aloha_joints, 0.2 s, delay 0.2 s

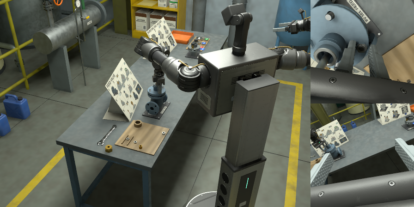R joints 91 125 -62 123 -35 38 -82, 333 -521 1393, 82 49 -29, 50 -87 -4, 110. L joints 96 13 -125 79 -58 12 -125, 586 164 981, 0 0 -100, -98 22 0, 24. Torso joints 869. Base. Camera -1101 979 2118, 76 -35 -55, -42 -91 0
[1.682, 0.227, -2.178, 1.382, -1.012, 0.212, -2.179, 0.22, 1.585, 2.177, -1.090, 2.143, -0.607, 0.664, -1.431, 1.00, 0.869, 0.000, 0.000, 0.000]

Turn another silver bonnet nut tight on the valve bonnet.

[1.595, 0.268, -1.982, 1.344, -1.176, 0.111, -1.313, 0.22, 1.585, 2.177, -1.090, 2.143, -0.607, 0.664, -1.432, 1.00, 0.870, 0.000, 0.000, 0.000]
